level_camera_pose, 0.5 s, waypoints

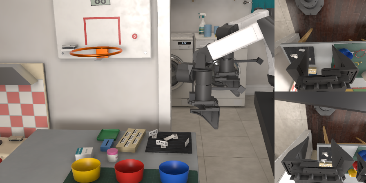R 408 403 1397, 4 100 1, -21 2 -98, 75. L 266 454 1175, -1 100 -1, -5 -1 -100, 75. Camera 603, -1 27 96, 100 3 0
R602601599504600501479502402075 L567614544499600499495499400075

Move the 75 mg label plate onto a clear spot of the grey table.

L557625558487599490550498413075
